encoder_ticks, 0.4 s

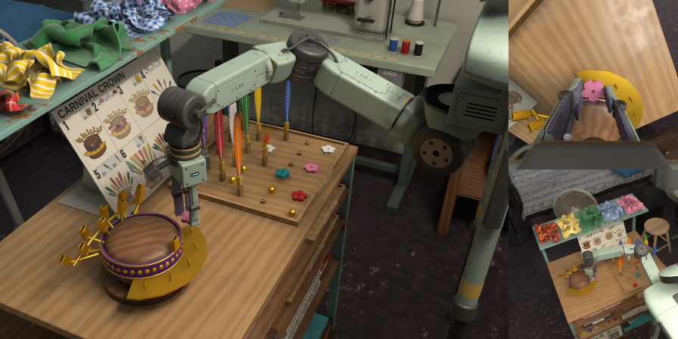R joints 10 110 -91 88 -71 90 23, 677 317 125, 0 0 -100, -81 58 0, 35. Torso joints 603. Base. Camera 154 1132 874, 35 -76 -56, -91 -42 1
2166,3294,1013,3049,1245,3072,2310,35,603,0,0,2048

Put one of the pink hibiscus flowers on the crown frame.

2167,3289,1009,3054,1241,3065,2310,0,602,0,0,2048
